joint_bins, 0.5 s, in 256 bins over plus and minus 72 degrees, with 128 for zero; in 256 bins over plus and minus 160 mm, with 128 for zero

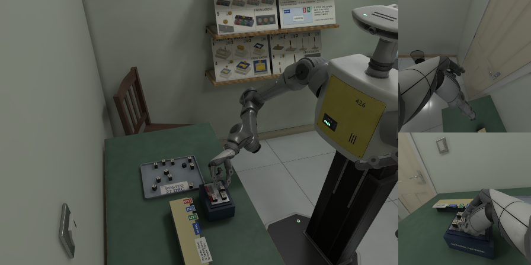R joints 9 49 -49 128 -7 -38 105, 514 -111 112, 22 73 -65, 98 -16 15, 4, tips 16 37 134, 17 65 135, 7 49 68, -11 47 60. L joints 16 126 15 113 -83 76 -45, 501 379 583, 68 -32 -66, -19 -94 27, 104, tips 9 10 133, 25 -112 135, 6 -113 135, -11 -113 131. Torso joints 764. Base. Camera 888 542 939, -31 -73 -61, -92 39 0

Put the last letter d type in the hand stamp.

126 127 129 127 126 129 128 0 128 128 128 128 128 128 128 128 128 128 128 128 128 128 128 128 128 128 128 255 128 128 128 128 128 128 128 128 128 128 128 128 128 128 128 128
